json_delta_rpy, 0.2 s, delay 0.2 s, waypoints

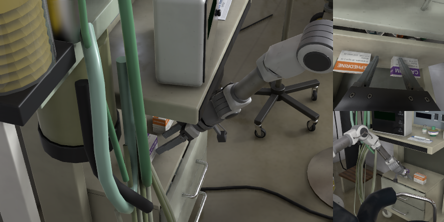R 536 518 23, 41 57 -71, -81 58 0, 58. Camera -512 873 1058, 73 -25 -64, -35 -94 -2

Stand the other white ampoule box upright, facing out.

{"arm": {"position": {"x": -13.3, "y": -18.9, "z": 5.0}, "rotation": {"roll": 0.0, "pitch": 0.0, "yaw": 0.1}, "grip": 0.99}}
